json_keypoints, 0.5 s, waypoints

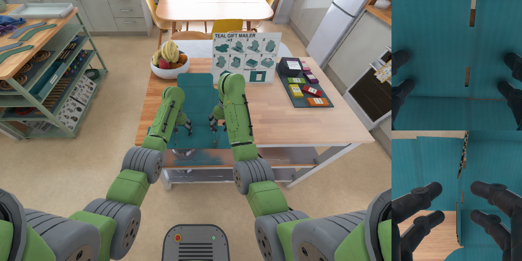R 563 -116 108, 3 3 -100, -7 100 3, 29, tips 18 -23 147, 18 22 146, -18 23 147, -18 -23 146. L 600 91 17, 1 0 -100, -1 100 0, 100, tips 18 58 147, 18 -58 147, -18 -58 147, -18 57 147. Base. Head 0 55. Camera 100 0 733, 58 0 -82, 0 -100 0
{"right": {"points": [559.5, -120.2, 227.7, 564.9, -140.8, 107.1, 561.6, -91.9, 108.5], "thumb": [18.3, -22.6, 146.5], "index": [18.4, 22.4, 146.2], "middle": [-18.4, 22.8, 146.5], "ring": [-18.4, -22.7, 146.4]}, "left": {"points": [598.4, 91.1, 137.0, 599.4, 150.6, 16.8, 600.5, 30.9, 17.2], "thumb": [18.4, 57.7, 146.8], "index": [18.4, -58.0, 146.6], "middle": [-18.4, -57.6, 146.6], "ring": [-18.4, 57.4, 146.8]}, "base": [0.0, 0.0, 0.000], "head": [-0.001, 0.959]}

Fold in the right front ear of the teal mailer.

{"right": {"points": [566.4, -112.3, 226.8, 571.7, -136.9, 106.9, 568.8, -87.6, 106.9], "thumb": [18.4, -22.3, 146.8], "index": [18.4, 22.5, 146.1], "middle": [-18.4, 22.9, 146.6], "ring": [-18.4, -22.9, 146.4]}, "left": {"points": [596.6, 91.8, 120.2, 596.2, 149.9, 0.1, 596.5, 33.2, 0.3], "thumb": [18.4, 57.6, 147.0], "index": [18.4, -55.7, 147.5], "middle": [-18.4, -57.6, 146.8], "ring": [-18.4, 51.9, 148.6]}, "base": [-0.1, 0.0, 0.000], "head": [0.002, 0.958]}
